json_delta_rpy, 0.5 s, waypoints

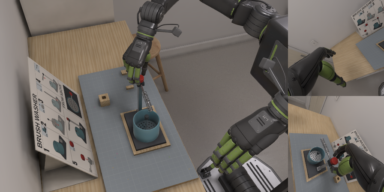R 489 -248 259, 2 1 -100, 79 61 2, 36, tips 14 22 125, 24 72 125, 6 72 125, -10 40 64, -21 39 58. L 422 197 401, 0 0 -100, -100 0 0, 96, tips 15 12 123, 21 -106 124, 4 -106 125, -13 -107 122, -28 -104 102. Camera 768 460 1010, -26 -61 -75, -93 38 0

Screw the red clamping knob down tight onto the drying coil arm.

{"right": {"position": {"x": 0.9, "y": 0.0, "z": -0.5}, "rotation": {"roll": 0.6, "pitch": -0.1, "yaw": 51.1}, "thumb": {"thumb_x": 0.1, "thumb_y": -0.4, "thumb_z": 0.0}, "index": {"index_x": 0.1, "index_y": 0.2, "index_z": 0.0}, "middle": {"middle_x": 0.0, "middle_y": -0.3, "middle_z": 0.1}, "ring": {"ring_x": 0.0, "ring_y": -0.3, "ring_z": 0.7}, "little": {"little_x": 0.0, "little_y": 0.0, "little_z": 2.0}}, "left": {"position": {"x": 0.4, "y": -0.3, "z": -0.2}}}
